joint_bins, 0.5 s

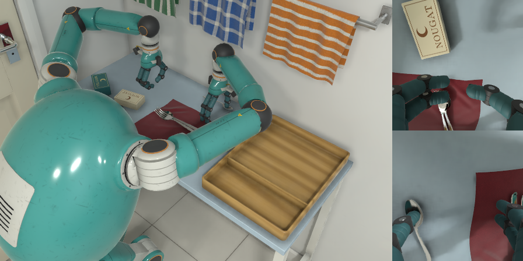R joints 115 38 -68 79 -89 97 62, 548 -22 25, -9 -1 -100, -99 -7 9, 112, tips 0 -65 145, 12 64 147, -12 64 147. L joints 110 78 -59 124 -78 96 77, 436 193 92, 0 -1 -100, 100 7 0, 21, tips 0 20 130, 12 -18 130, -12 -18 130. Torso joints 307. Base. Camera -295 -759 966, 52 52 -68, 71 -70 1

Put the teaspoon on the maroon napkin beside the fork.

122 141 130 155 130 128 141 227 128 128 128 128 128 128 128 128 128 128 128 128 128 128 128 128 43 128 128 128 128 128 128 128 128 128 128 128 128 128
